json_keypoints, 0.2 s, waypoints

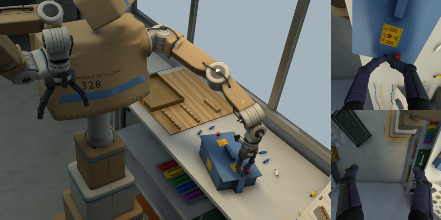R 266 -222 510, 0 0 -100, 0 100 0, 126, tips 0 -74 146, 0 74 147. L 489 427 119, -1 1 -100, 0 100 1, 0, tips 0 7 146, 0 -6 147. Base. Camera 1201 -495 1222, -66 46 -59, 53 84 7
{"right": {"points": [266.4, -221.7, 630.5, 265.9, -294.8, 510.4, 266.2, -148.7, 510.5], "thumb": [0.0, -74.4, 146.1], "index": [0.0, 73.6, 146.7]}, "left": {"points": [489.3, 426.2, 239.4, 488.5, 436.8, 119.4, 488.6, 416.8, 119.3], "thumb": [0.0, 6.7, 146.1], "index": [0.0, -6.0, 147.0]}, "base": [0.0, 0.0, 0.000]}

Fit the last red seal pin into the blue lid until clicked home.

{"right": {"points": [266.2, -221.6, 630.5, 265.9, -294.7, 510.5, 266.1, -148.6, 510.4]}, "left": {"points": [488.7, 426.3, 239.5, 487.9, 436.8, 119.5, 488.0, 416.8, 119.4], "thumb": [0.0, 3.7, 144.2], "index": [0.0, -0.8, 144.8]}, "base": [0.1, 0.0, 0.000]}
